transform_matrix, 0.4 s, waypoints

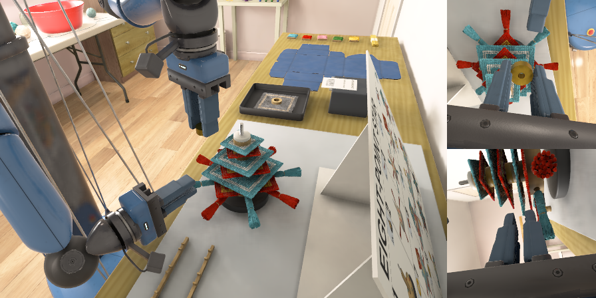R 447 -136 80, 47 88 0, 0 0 -100, 12. L 483 -109 211, 0 0 -100, -87 49 0, 27. Base. Camera 664 -502 473, -28 75 -59, 95 31 -6
right matrix: 0.882 0.004 0.471 0.447 -0.471 0.003 0.882 -0.136 0.002 -1.000 0.005 0.080; gripper: 0.012
left matrix: -0.486 -0.874 -0.001 0.483 -0.874 0.486 -0.001 -0.109 0.001 0.000 -1.000 0.211; gripper: 0.027
base: 0.000 0.000 0.000

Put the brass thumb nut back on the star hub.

right matrix: 0.882 0.003 0.472 0.448 -0.472 0.001 0.882 -0.133 0.002 -1.000 0.003 0.079
left matrix: 0.370 -0.929 0.003 0.517 -0.929 -0.370 0.004 -0.074 -0.003 -0.004 -1.000 0.213; gripper: 0.000
